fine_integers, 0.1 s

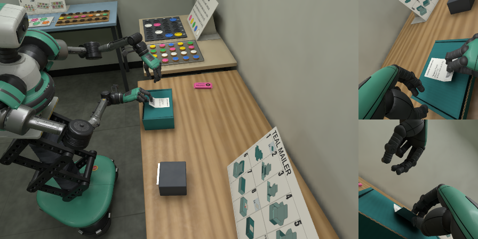R 557 99 903, 78 -1 -62, 62 0 78, 0, tips 15 43 124, 24 54 125, 6 54 124, -10 42 56, -22 42 51. L 579 203 966, 1 0 -100, -78 63 0, 24, tips 15 -27 124, 24 -66 126, 6 -66 125, -10 -40 66, -22 -39 60. Base. Camera 683 -874 1706, 2 71 -70, 100 -5 -3
55710,9928,90323,16859,16747,8056,0,1463,4304,12386,2354,5383,12469,611,5407,12446,-1003,4212,5625,-2167,4150,5133,57853,20318,96631,-13514,28281,16,2368,1480,-2747,12395,2356,-6609,12551,625,-6622,12509,-983,-3997,6590,-2164,-3898,5970,0,0,0

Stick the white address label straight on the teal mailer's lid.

55720,9903,90328,16861,16749,8057,0,1585,5390,11985,2213,4794,12293,600,4853,12129,-1050,4164,5674,-2101,4067,5197,59607,14966,96988,-12142,28899,11,2399,1477,-2729,12397,2336,-6630,12485,624,-6641,12516,-985,-3999,6598,-2145,-3898,5978,11,-4,4
